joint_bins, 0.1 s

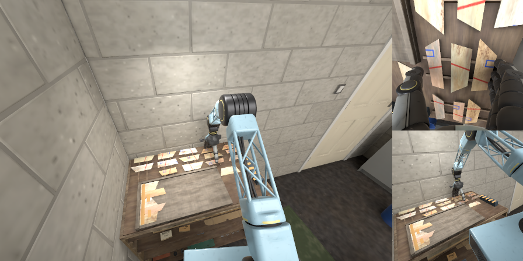R joints -4 54 -2 80 1 53 -9, 813 31 51, -13 -2 -99, 97 20 -13, 152, tips 0 -92 176, 30 91 178, 0 91 178, -30 91 178. Torso joints 571. Base. Camera 26 199 886, 79 -4 -61, -5 -100 0

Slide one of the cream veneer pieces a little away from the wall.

128 128 128 127 128 129 128 255 128 128 128 128 128 128 128 128 128 128 128 128 128 128 128 128
